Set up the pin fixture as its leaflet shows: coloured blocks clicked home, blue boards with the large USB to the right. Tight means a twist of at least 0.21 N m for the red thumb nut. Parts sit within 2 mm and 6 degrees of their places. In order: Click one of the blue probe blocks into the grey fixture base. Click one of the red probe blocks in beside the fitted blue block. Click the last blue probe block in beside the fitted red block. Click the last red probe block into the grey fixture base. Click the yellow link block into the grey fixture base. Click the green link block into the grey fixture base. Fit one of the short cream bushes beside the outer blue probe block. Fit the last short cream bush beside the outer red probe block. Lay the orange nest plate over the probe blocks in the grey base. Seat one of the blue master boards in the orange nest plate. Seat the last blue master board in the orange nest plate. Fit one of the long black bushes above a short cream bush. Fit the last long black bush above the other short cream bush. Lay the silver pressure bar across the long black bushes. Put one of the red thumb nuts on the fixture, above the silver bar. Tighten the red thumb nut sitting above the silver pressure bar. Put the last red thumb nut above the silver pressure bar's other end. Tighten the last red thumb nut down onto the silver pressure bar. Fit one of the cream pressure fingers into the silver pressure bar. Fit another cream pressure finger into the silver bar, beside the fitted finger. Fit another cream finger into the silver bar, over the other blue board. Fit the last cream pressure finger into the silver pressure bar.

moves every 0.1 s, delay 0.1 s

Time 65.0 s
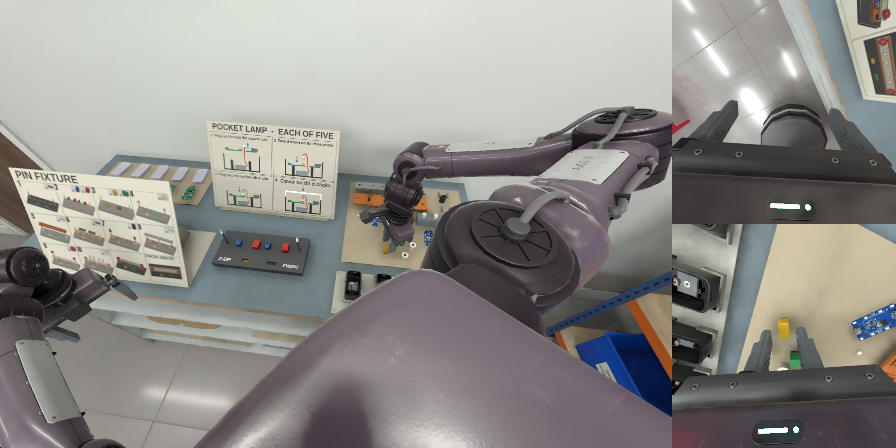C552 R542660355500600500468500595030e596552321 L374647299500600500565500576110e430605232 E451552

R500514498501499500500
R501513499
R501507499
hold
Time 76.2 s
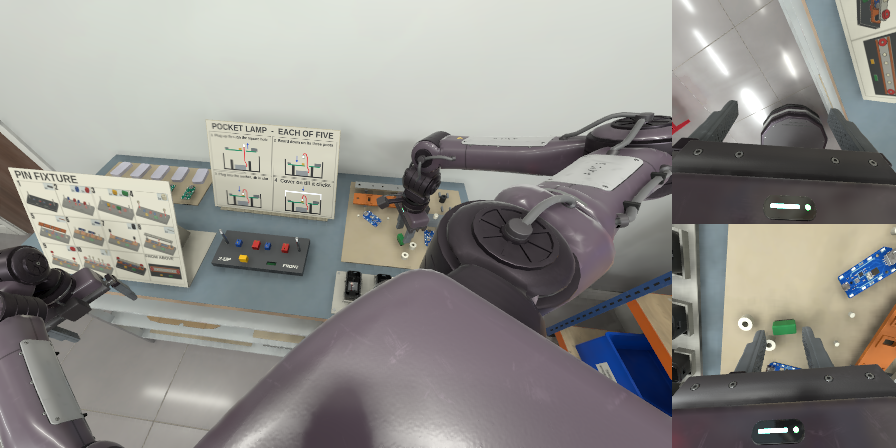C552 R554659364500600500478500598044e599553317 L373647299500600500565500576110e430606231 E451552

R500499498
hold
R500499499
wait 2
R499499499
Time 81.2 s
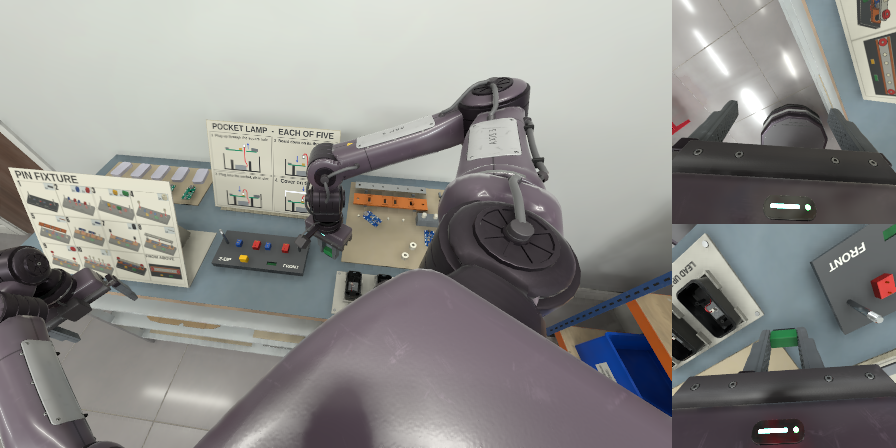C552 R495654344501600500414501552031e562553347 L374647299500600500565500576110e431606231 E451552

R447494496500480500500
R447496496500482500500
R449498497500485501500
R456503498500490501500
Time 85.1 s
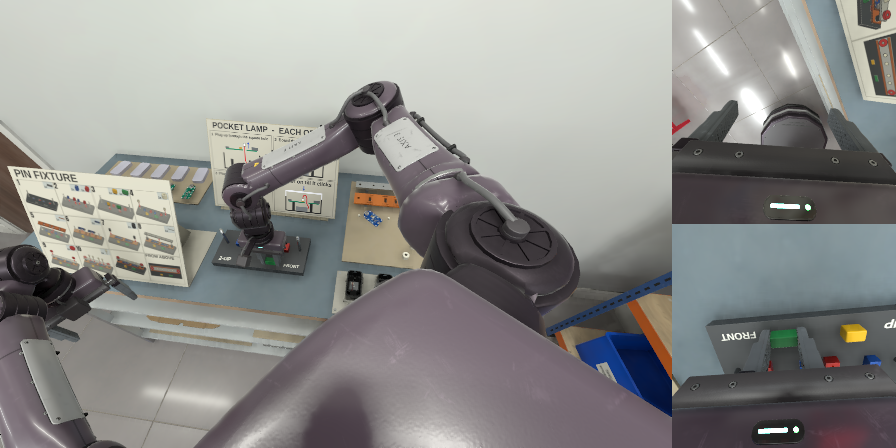C552 R457663343500600500401500513031e521557349 L374646299500600500565500576110e431606231 E451552

hold
R500496499500500500510
R500497499
hold
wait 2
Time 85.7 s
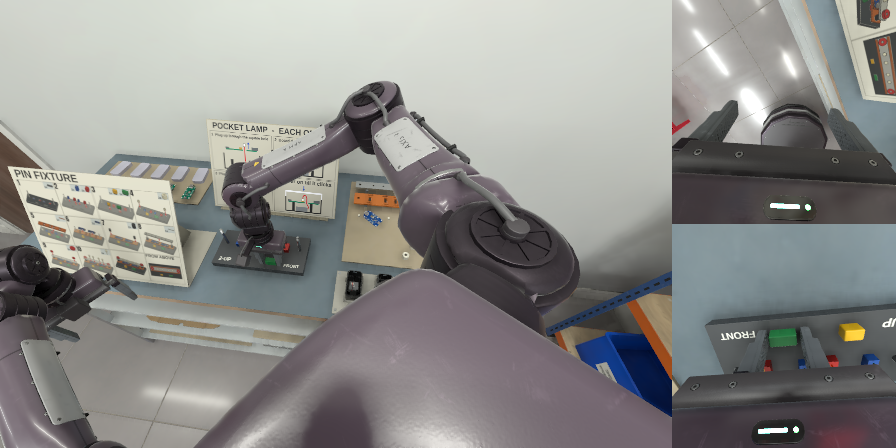C552 R456663343500600500401500513041e521557349 L374646299500600500565500576110e431606231 E451552

hold
hold
hold
hold
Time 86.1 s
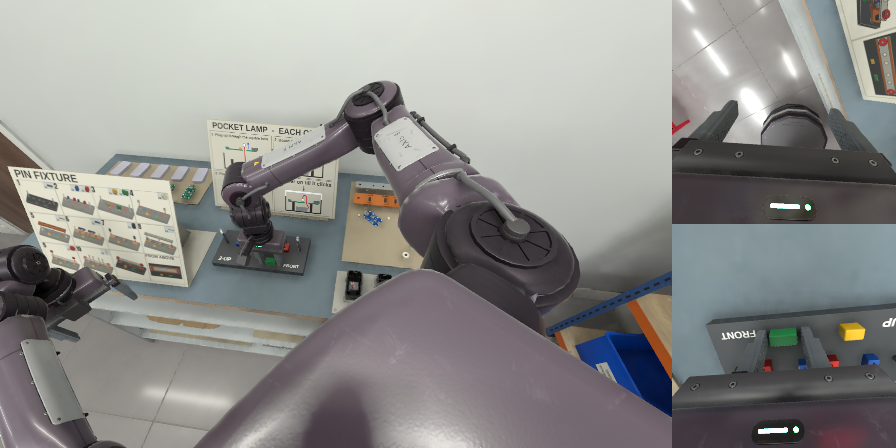C552 R457663343500600500401500513041e521557349 L374646299500600500565500576110e431606231 E451552

hold
R501491499
R503481499
R510475500
R520473500500501500495
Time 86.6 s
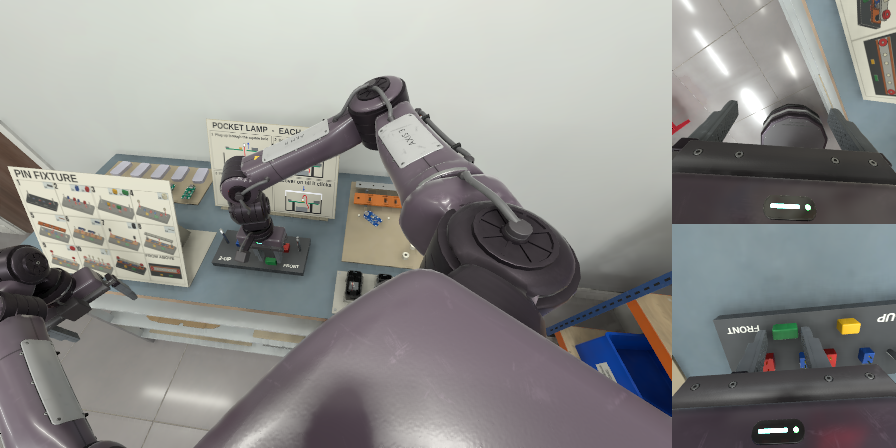C552 R459656343500600500401500513041e525554350 L374646299500600500565500576110e431606231 E451552

R533478501500503500500
R544485502499504500500
R550492503498506500500e548495499
R551497503498508500500e549497495
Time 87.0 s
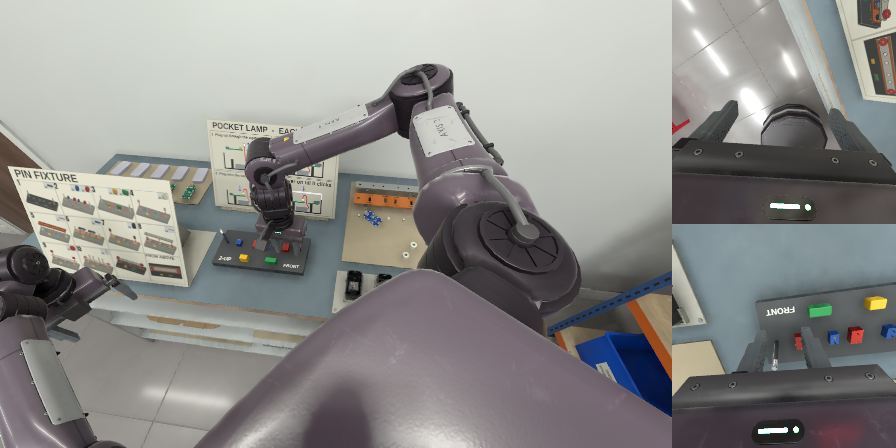C552 R476650344500600498402500519041e544551351 L374647299500600500565500576110e431606231 E451552

R550500502498509500500e549500491
R551501502498509500500
R551501502498509500500
R550501502498510500500
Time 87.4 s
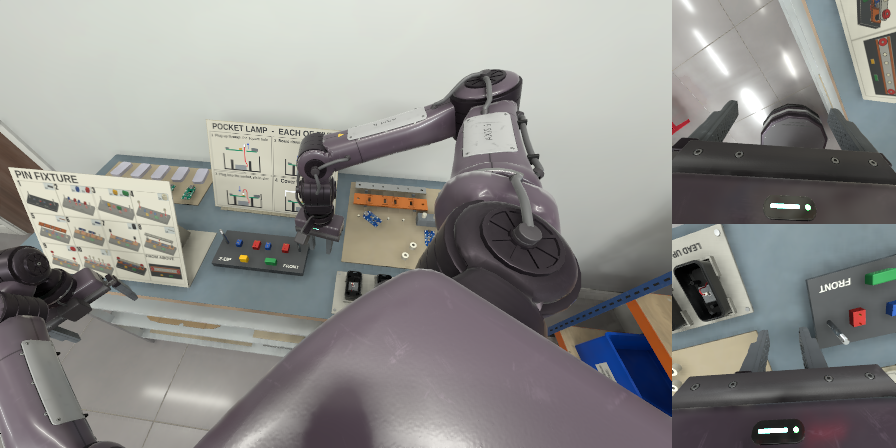C552 R498650346498600496405500533036e567552344 L374647299500600500565500576110e431606231 E451552

R550501502498511501500
R551501502498510501500
R551501502498510500500
R550500502498510501500
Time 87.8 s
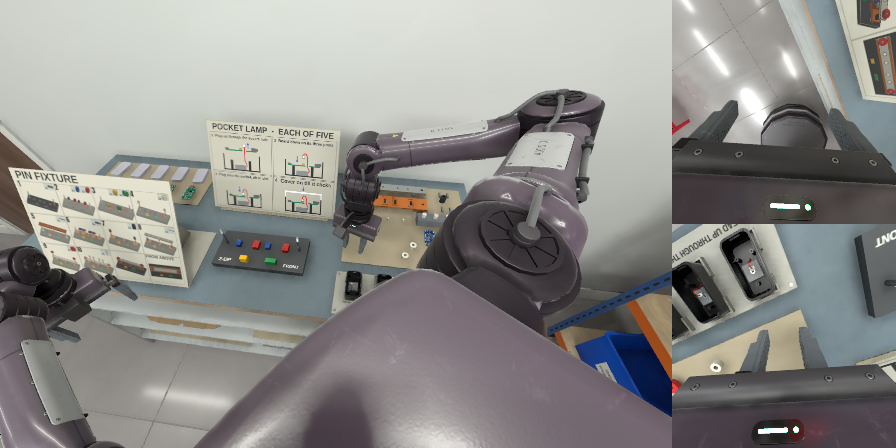C552 R520651347496600493412500547036e587554330 L374647299500600500565500576110e430606231 E451552

R549501503498509501500e532503464
R550502503498508500500e527505465
R548505503499507500500e521502469
R546508502499505500500
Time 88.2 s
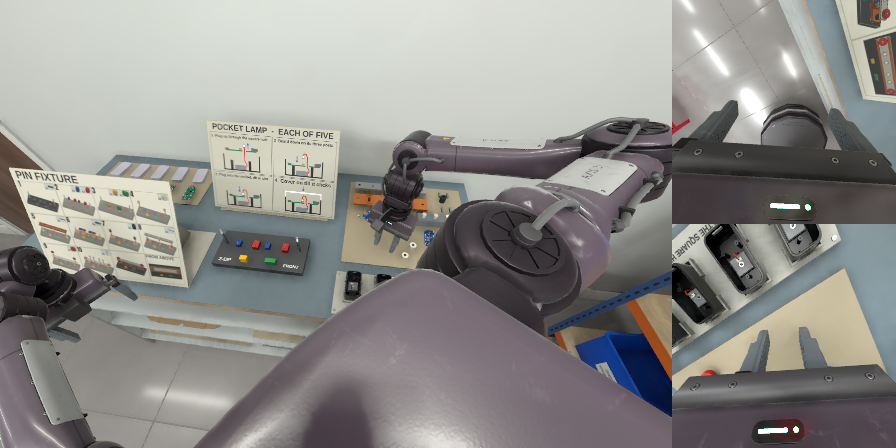C552 R542653349493599491419500558036e600555314 L374647299500600500565500576110e430606231 E451552

R537513501500503500500
R526517501500502500500
R515517500500501500500
R505515500
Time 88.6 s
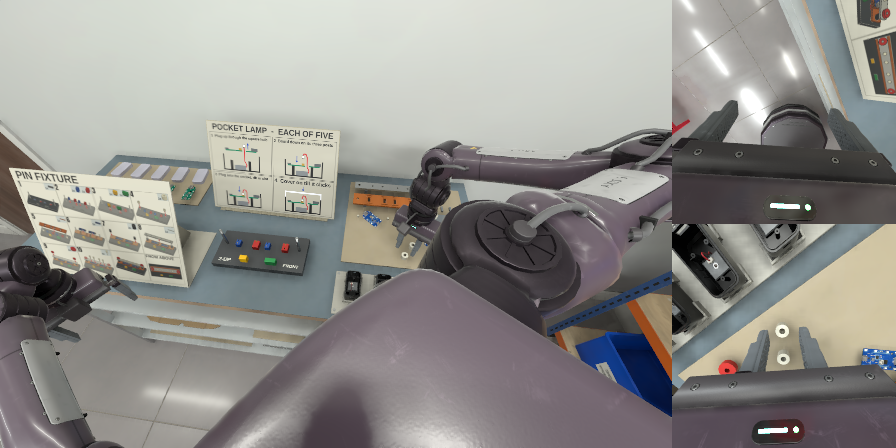C552 R554659350493599490421500561036e603554309 L373647299500600500565500576110e430606232 E451552

R501508499
hold
R500499499
hold
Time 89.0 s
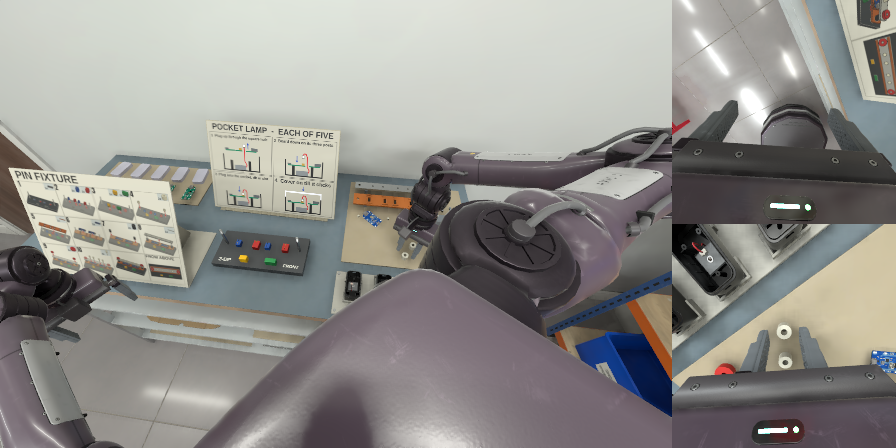C552 R554662350493599490421500561036e602554310 L374647299500600500565500576110e430606231 E451552

R500500499
R500504499
R501508499
R501510499
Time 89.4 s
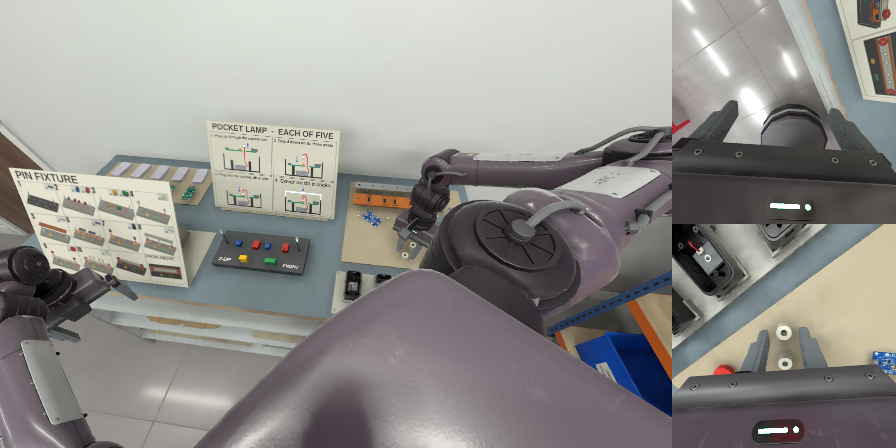C552 R554664350493599490421500561036e602554311 L374647299500600500565500576110e430606231 E451552

R500509499e497504505
R500505498
hold
hold
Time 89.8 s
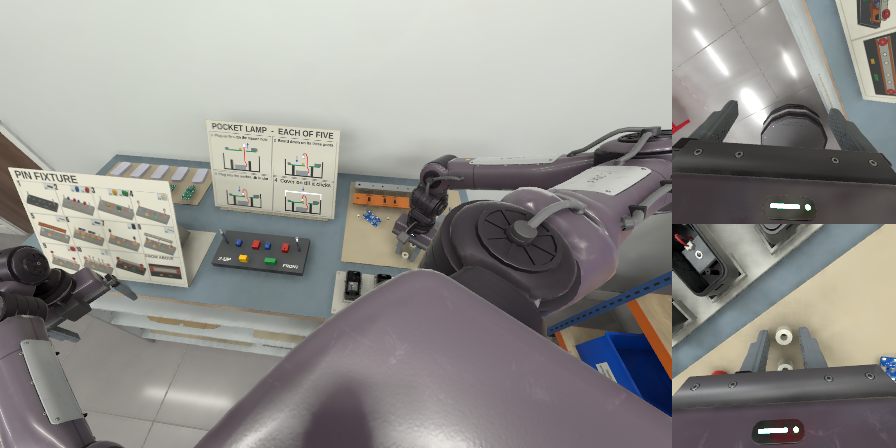C552 R555667350493599490421500561036e601555312 L374647299500600500565500576110e430606231 E451552

R500499499500500500464
hold
hold
hold
hold
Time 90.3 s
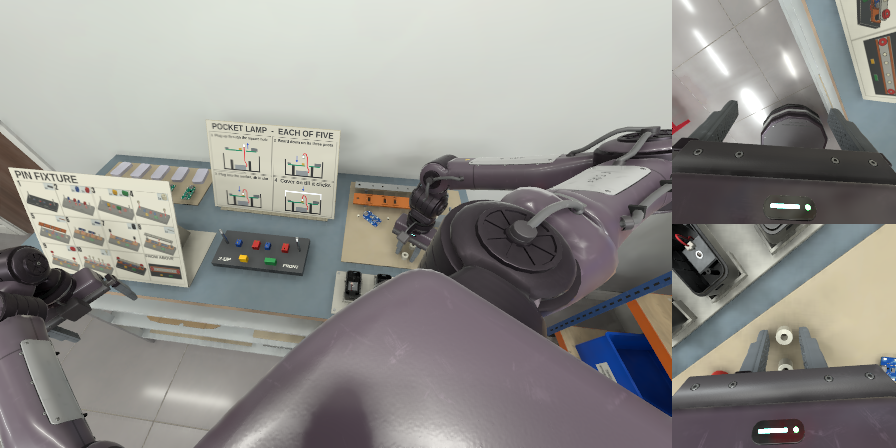C552 R555667350493599490421500561029e601555313 L374647299500600500565500576110e430606231 E451552

hold
hold
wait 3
R500490499
R497481498
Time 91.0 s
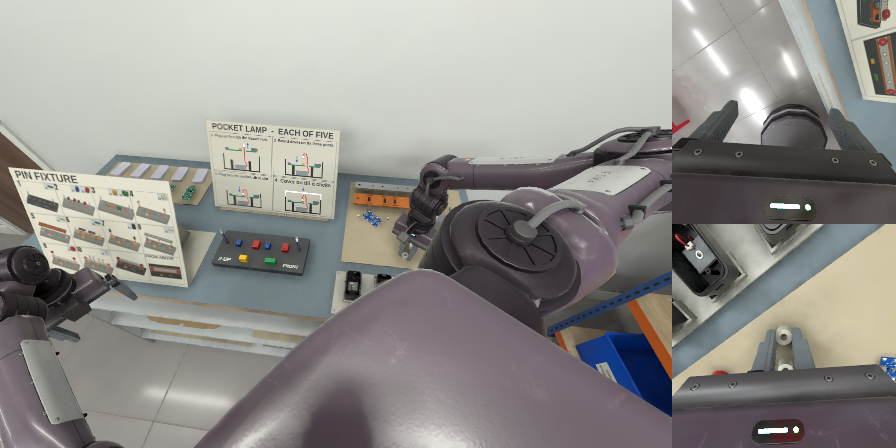C552 R555666350493599490421500561018e602554312 L374647299500600500565500576110e430606231 E451552

R487478495500501500500
R474479493500503500500
R461482492500505500500
R453486490500507500500
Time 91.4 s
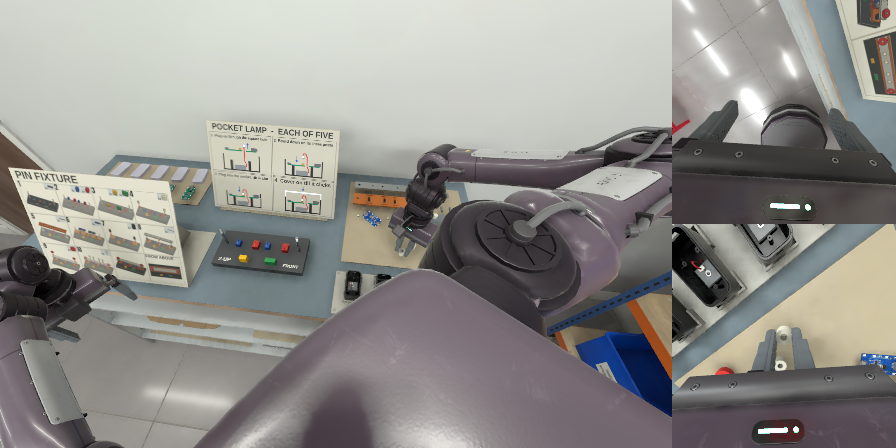C552 R546657349492599491423500563018e601554314 L373647299500600500565500576110e430606232 E451552

R451489489500508500500e482504527
R450490488500510500500e478503530
R450491488500511500500e474499533
R449491488500512501500
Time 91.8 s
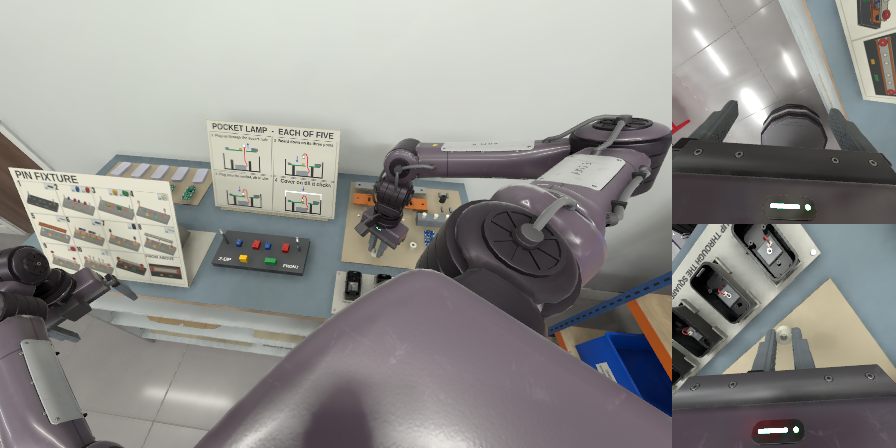C552 R527654345492599492430500572018e595555322 L374647299500600500565500576110e430606231 E451552

R449491490500513501500
R449491492500514500500
R448491495500515500500
R448490497500515501500
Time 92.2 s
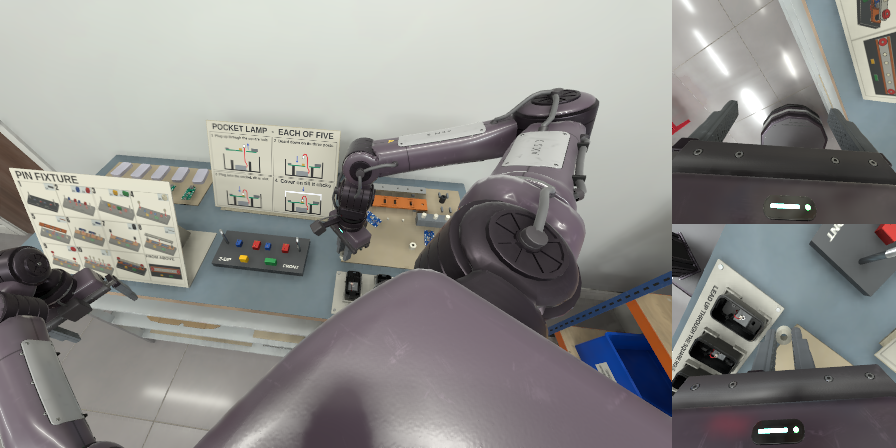C552 R502650341490599494448500585018e574552341 L374647299500600500565500576110e430606231 E451552

R449490499500515501500
R450490502500515500500
R450491504500515500500
R449490507500515501500e450491511
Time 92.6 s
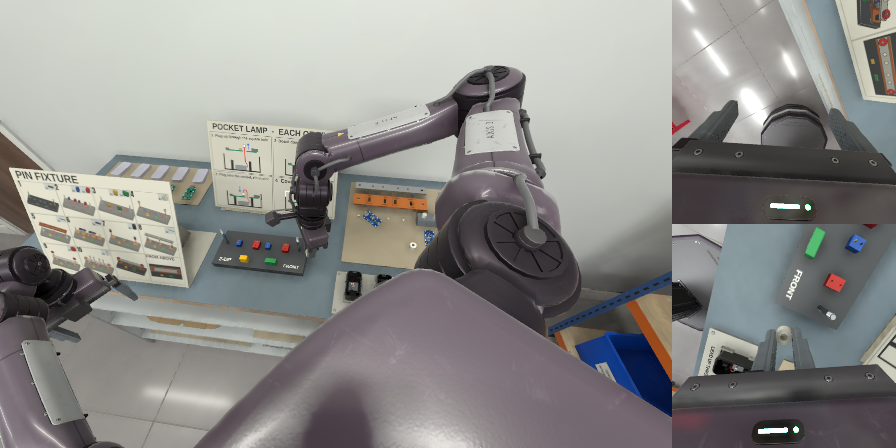C552 R483646341489599496466500594018e559550348 L374647299500600500565500576110e431606231 E451552

R449490510500514501500
R450490512501513500500
R452491513500513500500
R452490516500513500500
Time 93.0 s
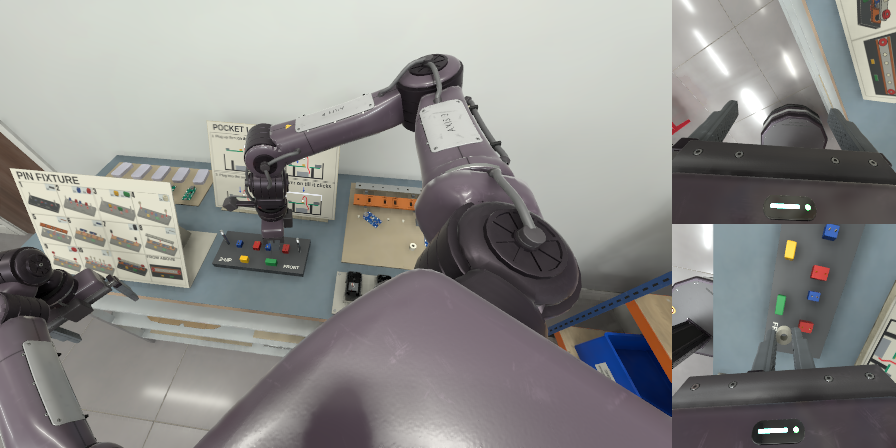C552 R457643347488599499489500599018e533548351 L374648299500600500565500576110e431606231 E451552

R453491517501511500500
R453491516501510501500e450498489
R453492516501509501500
R455494516501507500500
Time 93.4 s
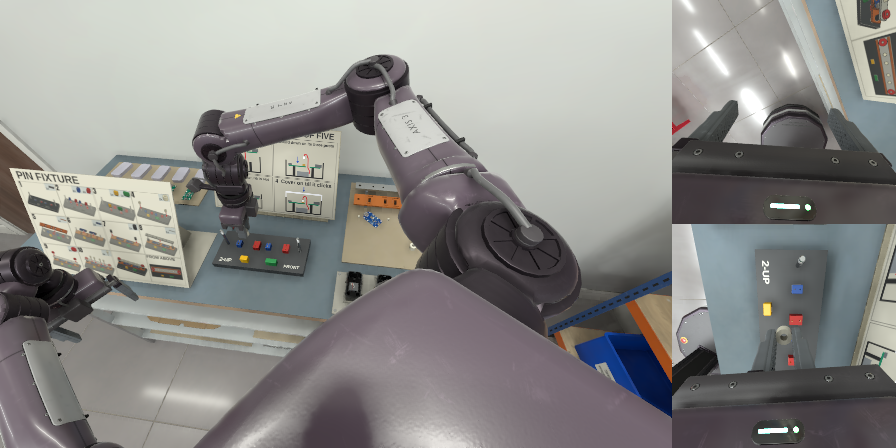C552 R439639353488599500505500600018e518547349 L374647299500600500565500576110e431606231 E451552

R462501513500505500500
R470507510500503501500
R484512506
R496514501
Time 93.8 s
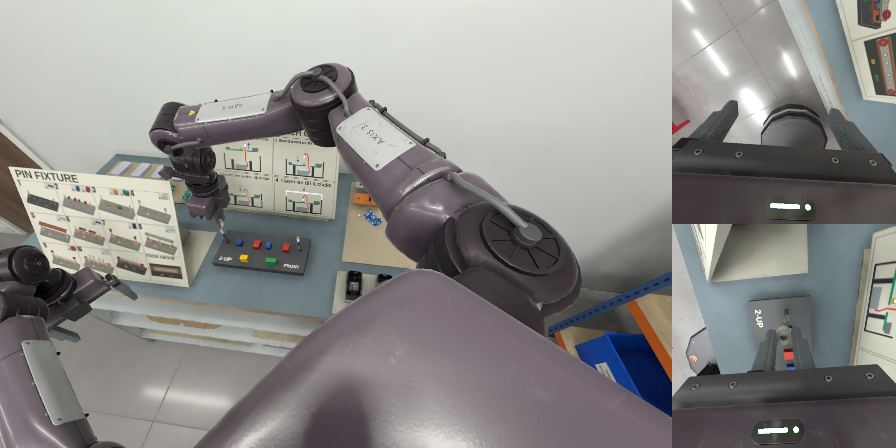C552 R422639360488599501513501599018e500549342 L375647299500600500565500576110e432606231 E451552

R502508499
R502502499
hold
hold
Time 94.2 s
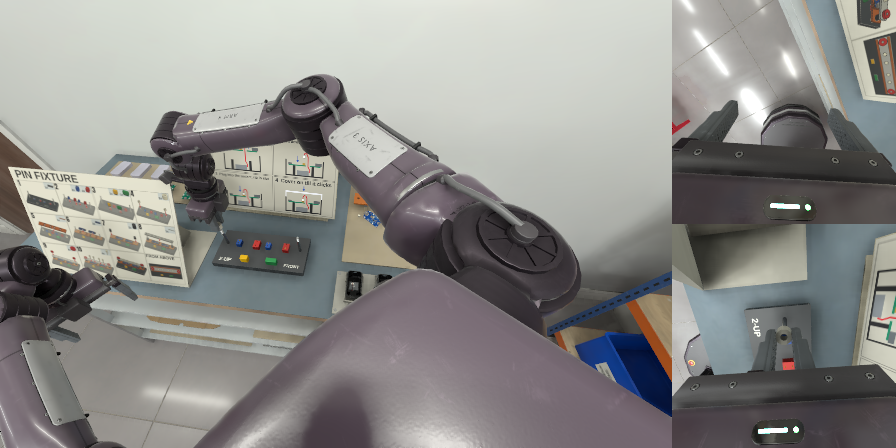C552 R420643361488599501513500599018e498551340 L374647299500600500565500576110e432606231 E451552

hold
hold
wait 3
R502499499
hold
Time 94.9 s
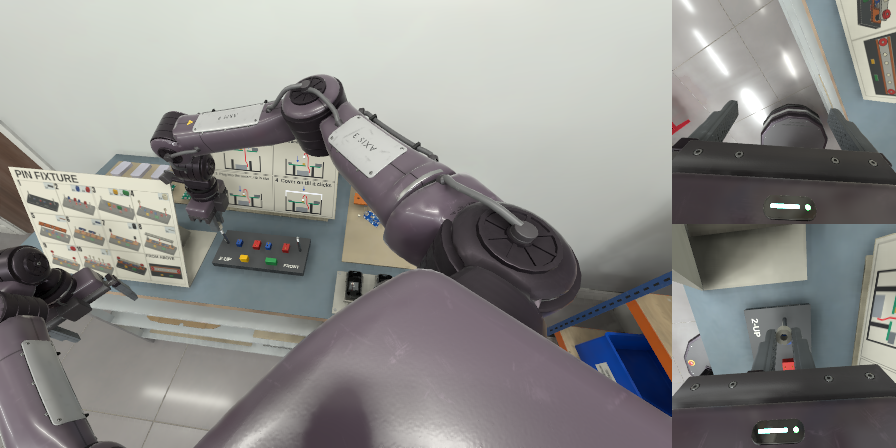C552 R420643361488599501513500599018e498551340 L374647299500600500565500576110e432606231 E451552

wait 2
R502500498
R502502498
R501504498
R501505499
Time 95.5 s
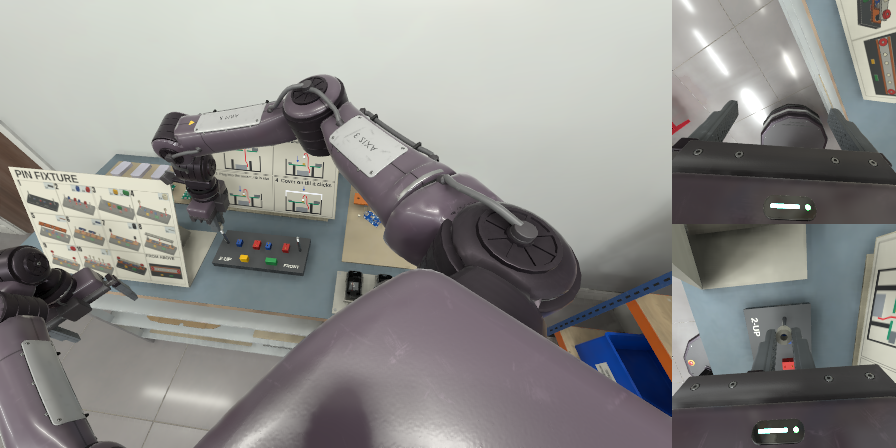C552 R421644361488599501513500599018e498551341 L374647299500600500565500576110e432606231 E451552

R501505499
R501505498
R501505498
R501505498
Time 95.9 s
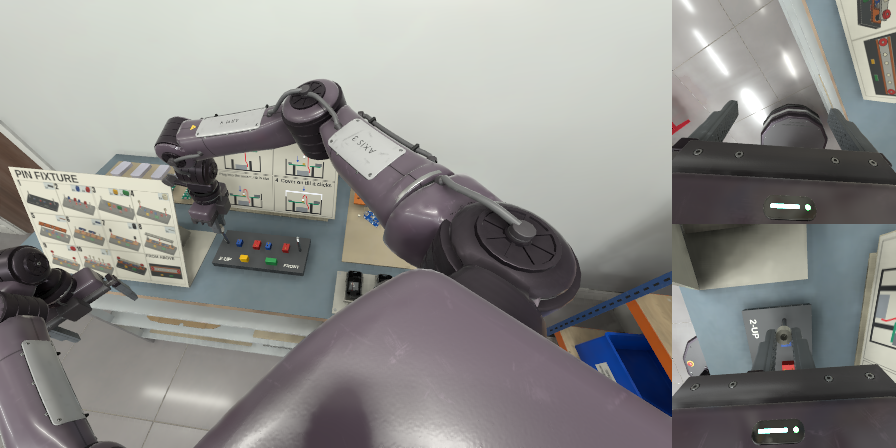C552 R421646361488599501513500599018e498553340 L374647299500600500565500576110e432606231 E451552

R501505498
R501505499
R501504499
R501504498
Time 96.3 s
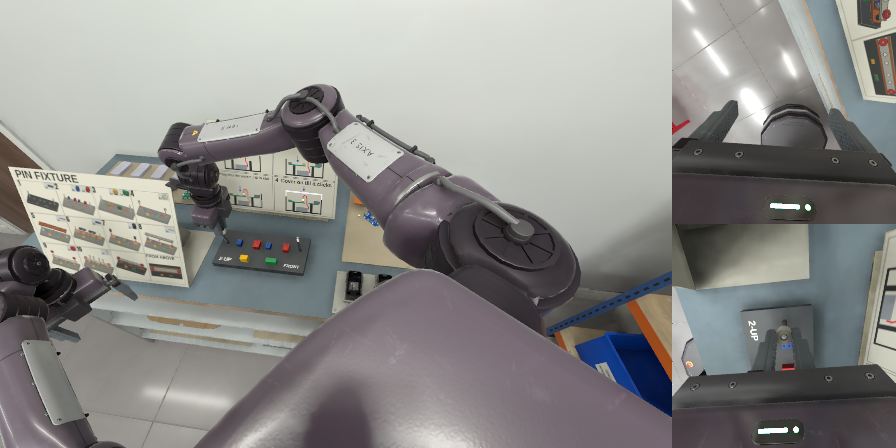C552 R421649361488599501513500599018e497554340 L374647299500600500565500576110e432606231 E451552

R501503498
R501499499
hold
hold
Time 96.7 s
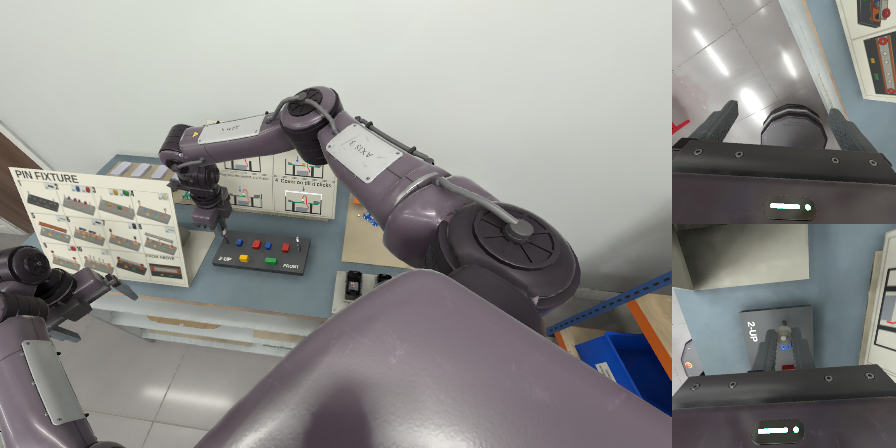C552 R421650361488599502513500599018e497555340 L374647299500600500565500576110e431606232 E451552

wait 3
R501499498
hold
R502498498
hold
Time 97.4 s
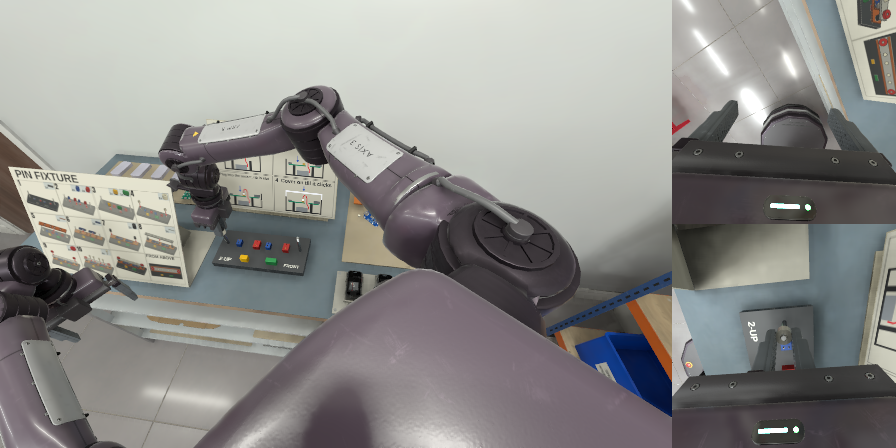C552 R421650361488599501513500599018e497555340 L374647299500600500565500576110e432606231 E451552

R501498498
hold
R501500498
R501502499
R501504499
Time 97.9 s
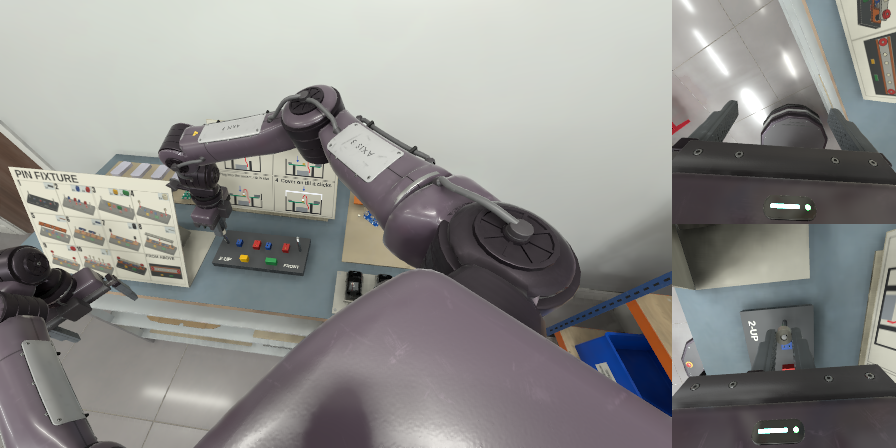C552 R421649360488599501513500599018e497555340 L374647299500600500565500576110e432606231 E451552

hold
hold
hold
R501505498
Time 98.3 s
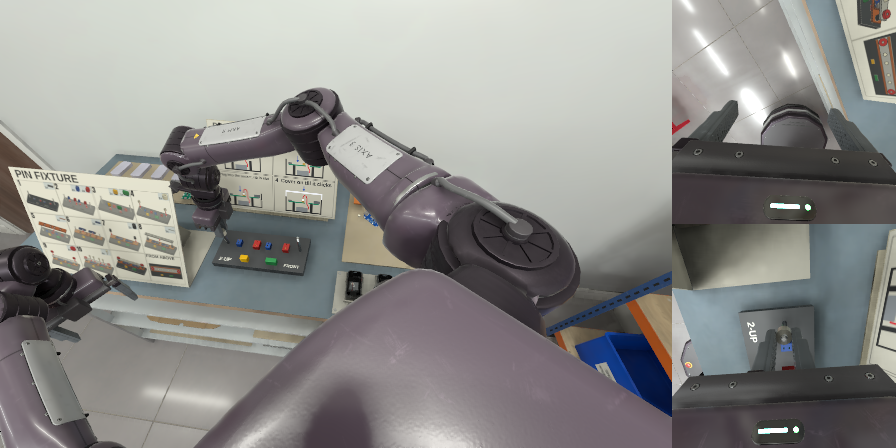C552 R421651361488599501513500599018e497555340 L374647299500600500565500576110e432606231 E451552

R501511498
R501516499
R501518499500501500500
R502518498
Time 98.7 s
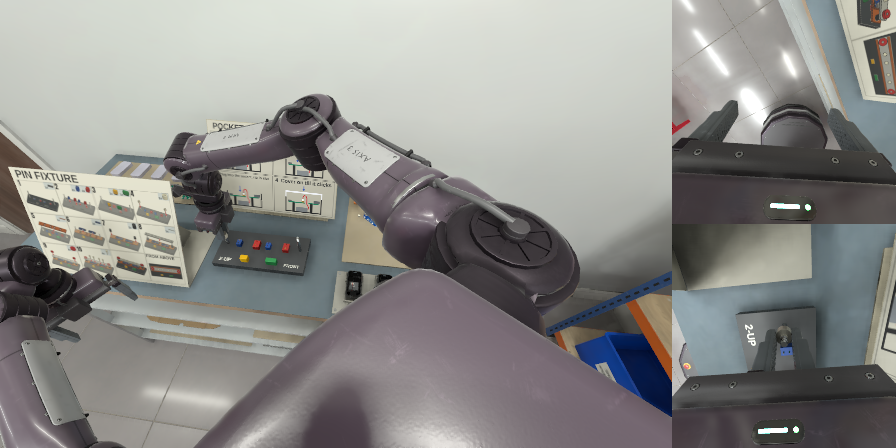C552 R421655361488599501513500599018e496558339 L374647299500600500565500576110e432606231 E451552

R501514498
R501510499
R501507499
R502504498
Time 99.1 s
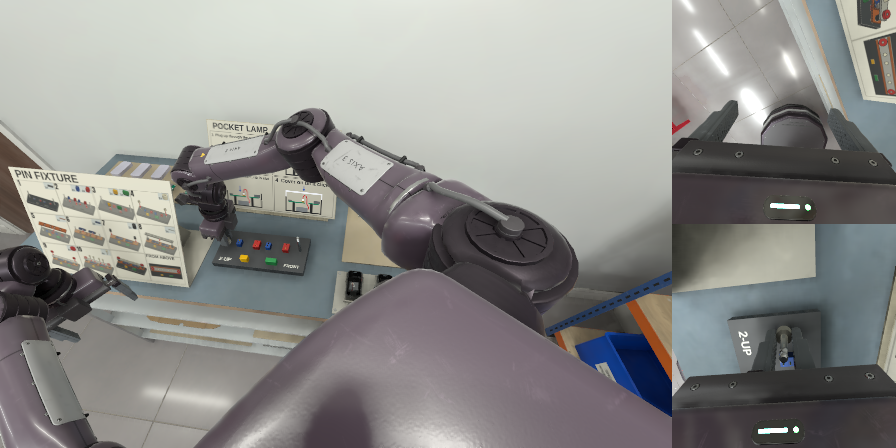C552 R421662361488599501514500599018e494563337 L374647299500600500565500576110e432606231 E451552

hold
hold
hold
R501499499
hold
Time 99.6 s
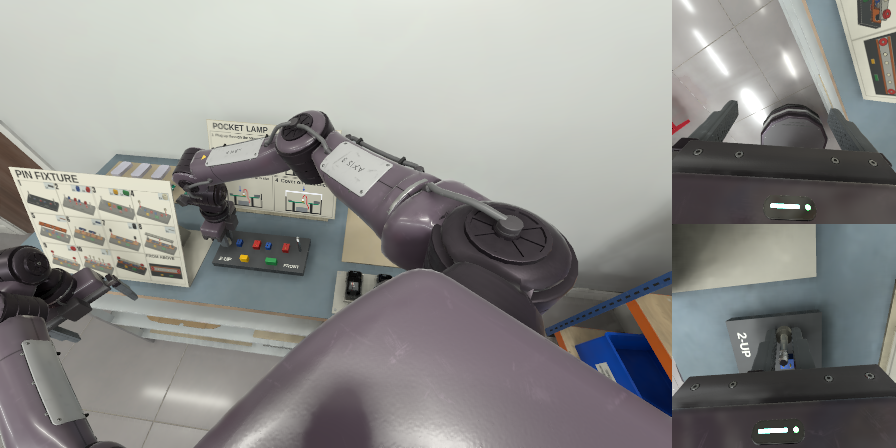C552 R421663361488599502514500599018e494563337 L374647299500600500565500576110e431606231 E451552

hold
hold
R501499499500500500510
R502500498
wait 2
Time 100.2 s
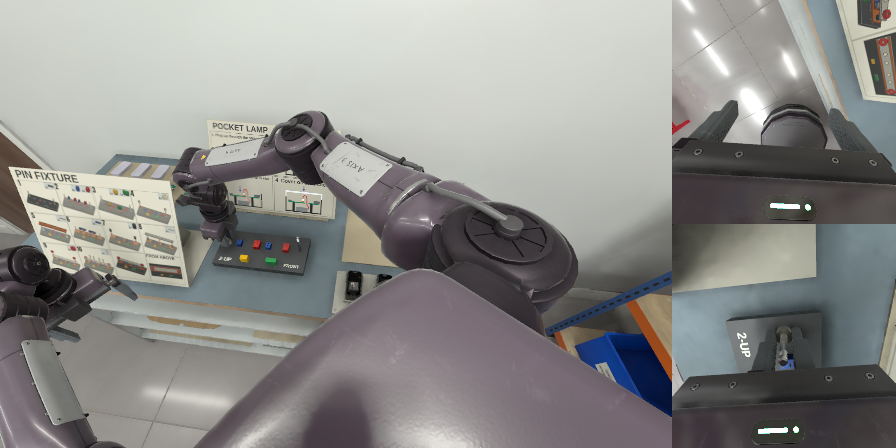C552 R421663361488599501514500599019e494563337 L374647299500600500565500576110e432606231 E451552

hold
hold
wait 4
R501490499
R501479499
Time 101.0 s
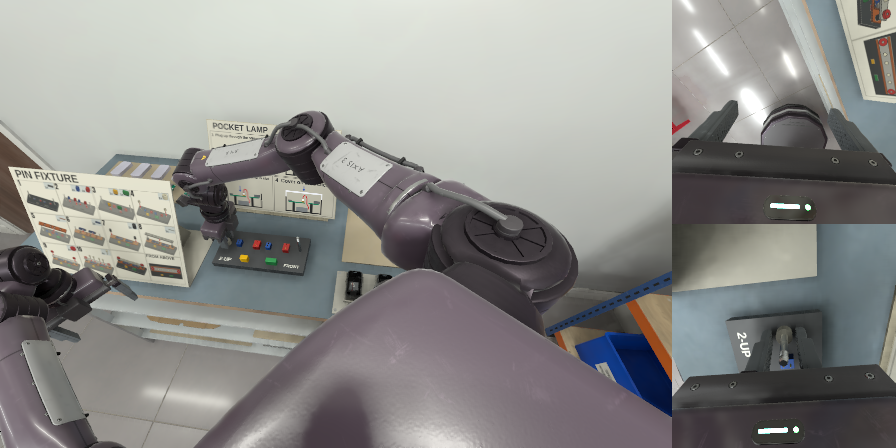C552 R421663360488599501514500599028e494563337 L374647299500600500565500576110e432606231 E451552

R502469499
R506464498500500500508
R518463498
R533468498
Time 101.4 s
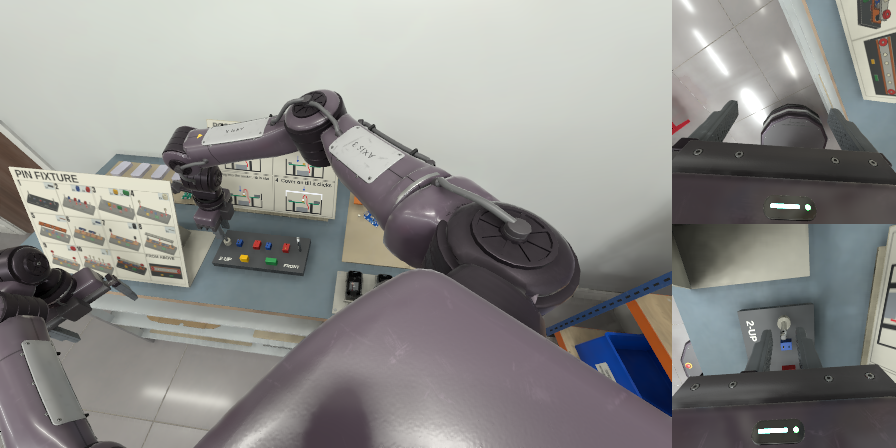C552 R423649360488599502514500599028e498556340 L375647299500600500565500576110e432606231 E451552

R545480499e543485518
R552491499500500499500
R554499498
R553502498500500498500
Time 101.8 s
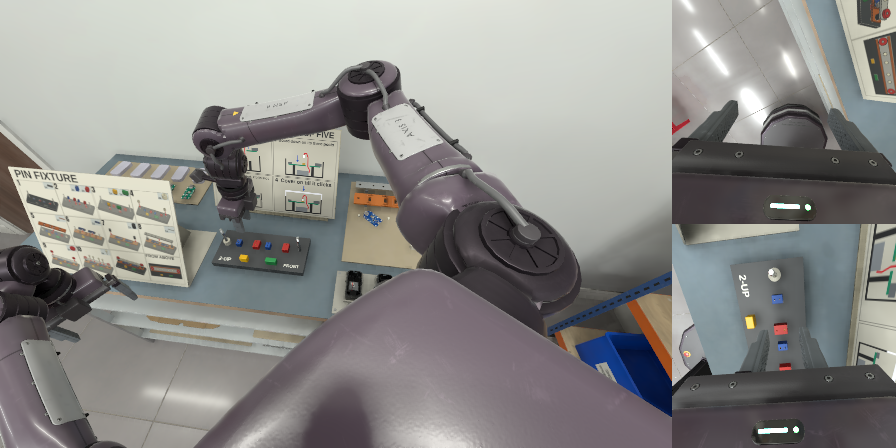C552 R442641360488599502514500599036e517549349 L374646299500600500565500576110e431606231 E451552

R554504498
R553504498499499498500
R553504498499499498500
R553504498500500498500
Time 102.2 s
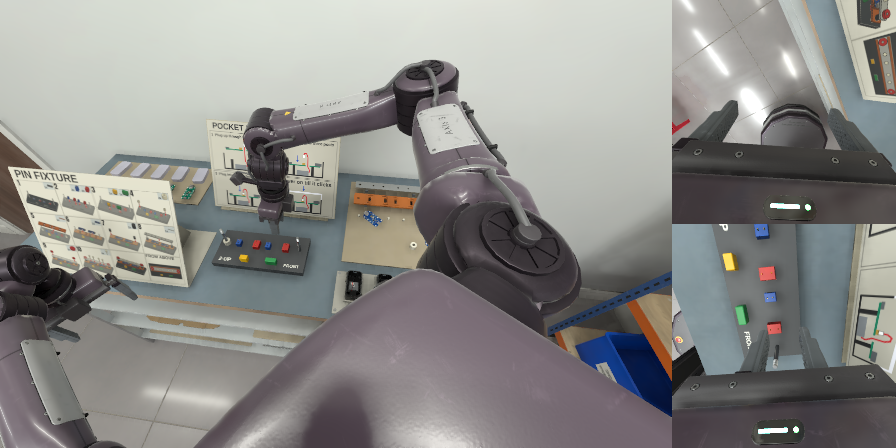C552 R465643360491600501513500599036e539550351 L374647299500600500565500576110e431606231 E451552

R554504498500500498500e542499492
R553504498499500498500
R553504498500500498500
R553505498500500497500
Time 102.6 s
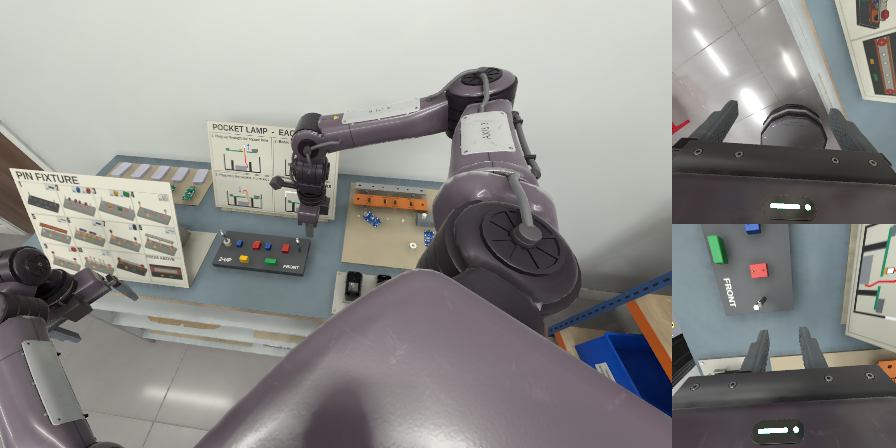C552 R489646360493600501513500599036e559551348 L374647299500600500565500576110e431606231 E451552

R553503498
R553503498499500498500
R553504499500500498500
R553504499500500498500e533505473
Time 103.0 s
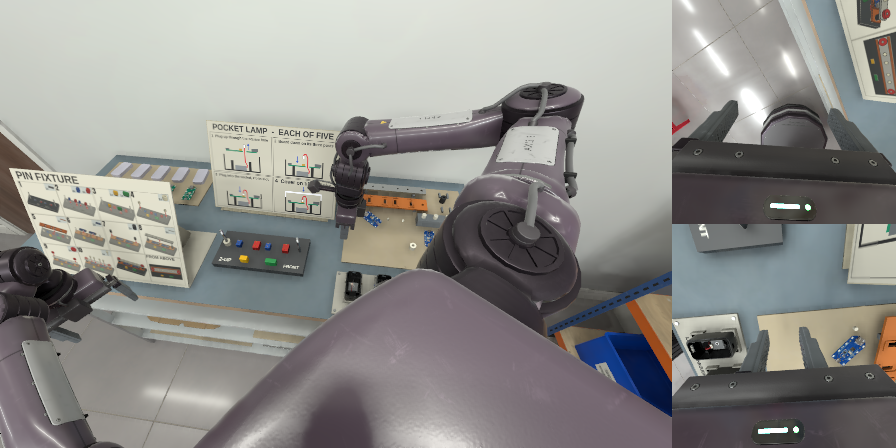C552 R512648359496600500513500599036e578553338 L374647299500600500565500576110e431606231 E451552

R553503498500500498500e532507470
R552503498500500498500
R553504498
R553505499500500499500
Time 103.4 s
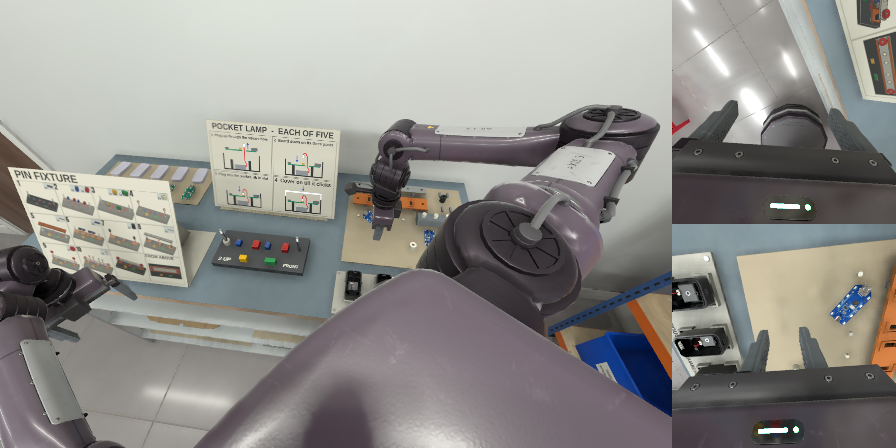C552 R535650359498600500513500599036e593554324 L374647299500600500565500576110e430606231 E451552

R551507499500500499500e518500472
R548511498500500498500e514501476
R538516498
R527519499
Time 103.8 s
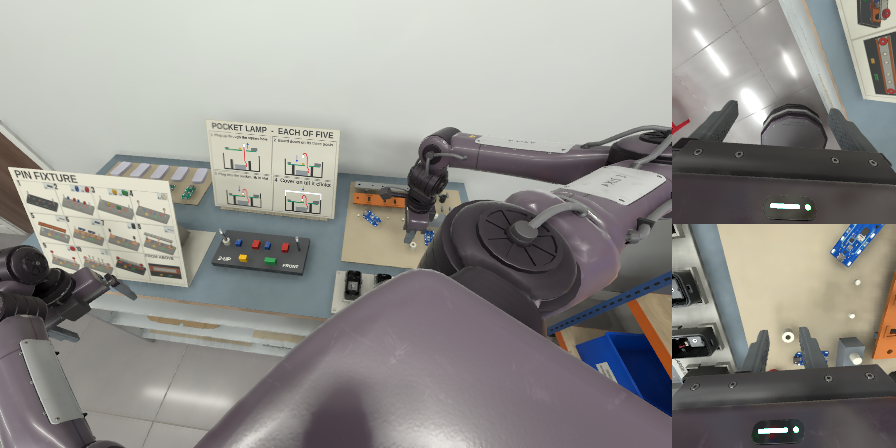C552 R556654359500600500513500599036e602554311 L374646299500600500565500576110e430606232 E451552

R516519499
R506515499
R501508499
hold
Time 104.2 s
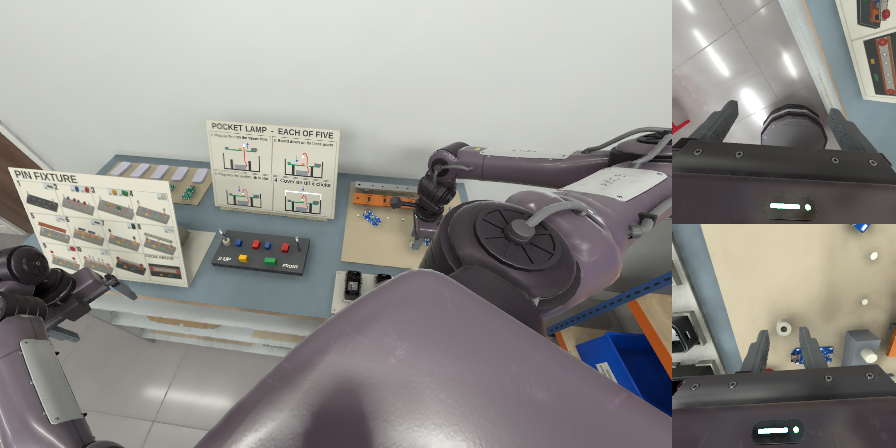C552 R562662359500600500513500599036e603553310 L373647299500600500565500576110e430606231 E451552

R500499498
hold
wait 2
R499499499
R498499499
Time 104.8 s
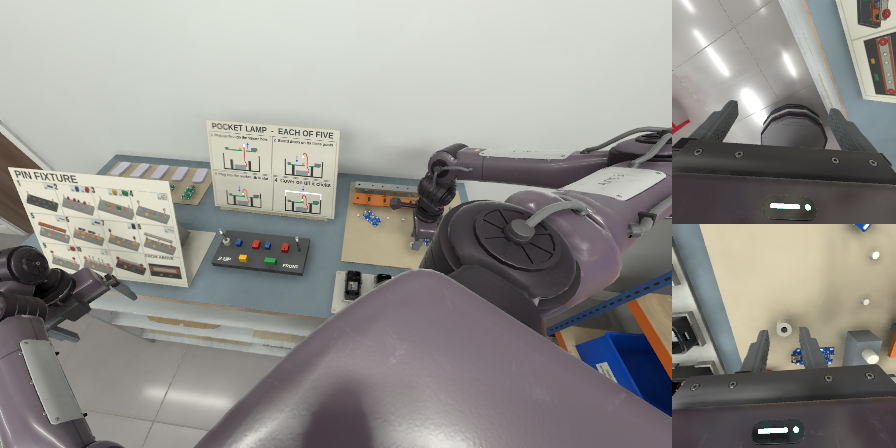C552 R562662359500600500513500599036e603553310 L374647299500600500565500576110e430606232 E451552

hold
hold
hold
R500504499
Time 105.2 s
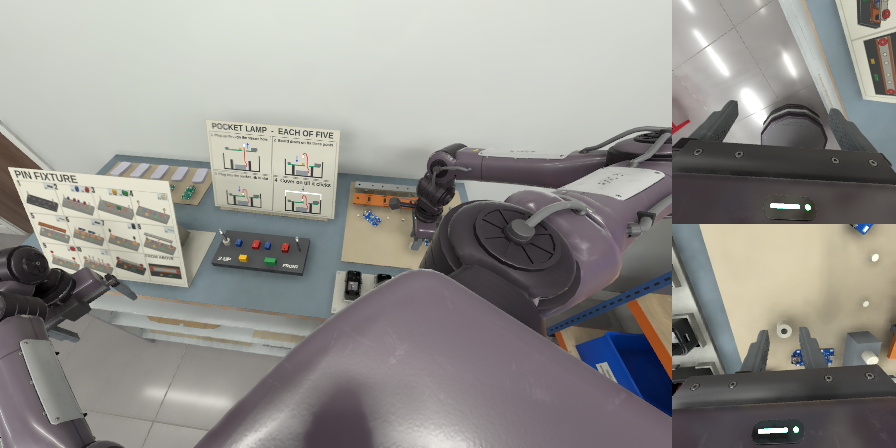C552 R562662359500600500513500599036e602554310 L374647299500600500565500576110e430606232 E451552

R500509499
R501511499
R501510499
Re498503503
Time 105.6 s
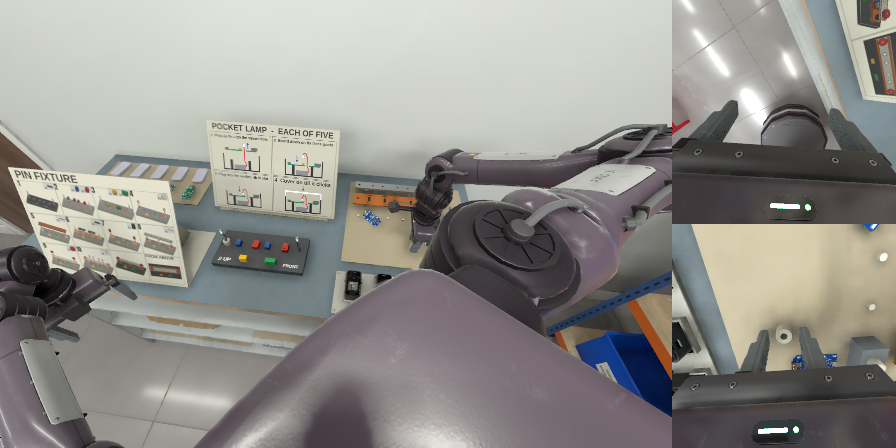C552 R562666359500600500513500599036e601554312 L374647299500600500565500576110e430606231 E451552

hold
R500499499
R500500499500500500464
R500499499
